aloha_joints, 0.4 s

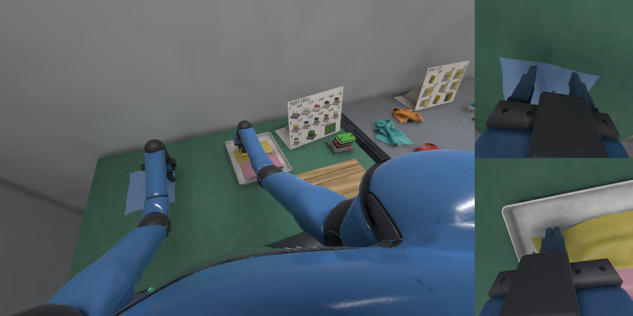R joints 1 37 52 1 -72 -2, 713 -228 842, 29 1 -96, 0 -100 -1, 2. L joints -3 29 74 0 -103 -87, 605 185 873, 0 0 -100, -100 1 0, 61. Torso joints 697. Base. Head -17 54. Camera 100 -22 1613, 55 -17 -81, -30 -95 0
[-0.060, 0.503, 1.295, -0.002, -1.795, -1.522, 0.65, 0.025, 0.654, 0.908, 0.016, -1.263, -0.029, 0.02, 0.697, 0.000, 0.000, 0.000, -0.302, 0.951]

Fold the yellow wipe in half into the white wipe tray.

[-0.060, 0.503, 1.294, -0.002, -1.794, -1.522, 0.65, 0.019, 0.637, 0.917, 0.014, -1.257, -0.022, 0.03, 0.697, 0.000, 0.000, 0.000, -0.303, 0.951]
